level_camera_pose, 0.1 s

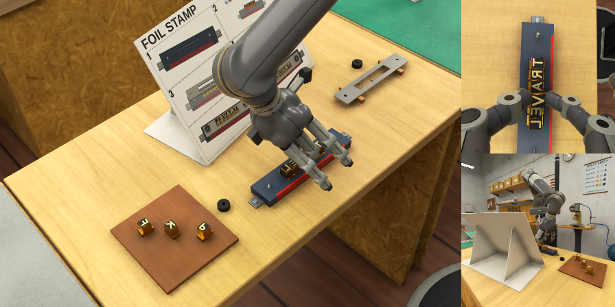R 84 809 781, 35 91 23, 64 -5 -77, 15, tips 0 -20 175, 30 95 176, 0 18 177, -30 94 176. Camera 882, -5 72 69, 100 7 0
R521702445535591523564495423015t500500500i500500500m500500500r500500500

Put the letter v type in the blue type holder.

R521704445536590524564495423000t500511496m500484494
